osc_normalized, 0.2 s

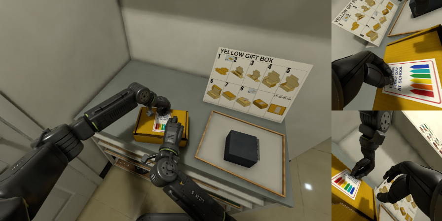R 450 -29 914, 67 -23 -70, 70 -8 70, 36, tips 13 15 104, 20 63 105, 5 63 106, -8 34 56, -18 33 50. L 570 13 847, 0 0 -100, -49 87 0, 7, tips 13 -29 104, 17 -49 105, 3 -49 105, -11 -50 102, -23 -51 92. Base. Camera 128 1 1421, 63 0 -78, 0 -100 0

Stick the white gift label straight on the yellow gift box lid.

[-0.024, -0.239, 0.111, 0.000, 0.000, 0.000, 0.12, 0.000, 0.000, 0.000, 0.000, 0.000, 0.000, 0.000, 0.000, 0.000, 0.000, 0.000, 0.000, 0.000, 0.000, 0.000, -0.073, 0.009, 0.049, 0.000, 0.000, 0.000, 0.78, 0.000, 0.000, 0.000, 0.000, 0.000, 0.000, 0.000, 0.000, 0.000, 0.000, 0.000, 0.000, 0.000, 0.000, 0.000, 0.000, 0.000, 0.000]
